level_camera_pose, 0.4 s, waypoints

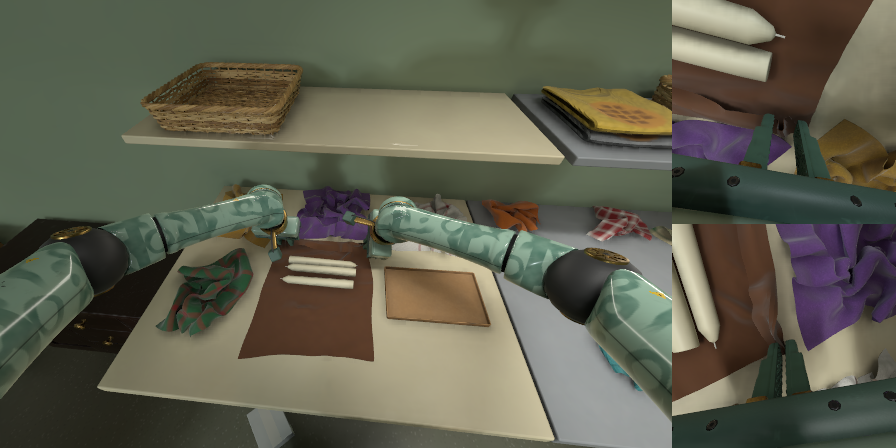R 87 553 461, -17 88 44, 7 -43 90, 6. L -144 570 486, 4 94 34, -100 1 9, 24. Base. Head 6 46. Camera 1406, 0 72 70, 100 0 0
R522638365483588544507457590006 L464642372504594534400501509024 B500500500 E500500

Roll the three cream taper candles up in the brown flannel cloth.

R522638365483588544507457590007 L464642372504594534400501509018
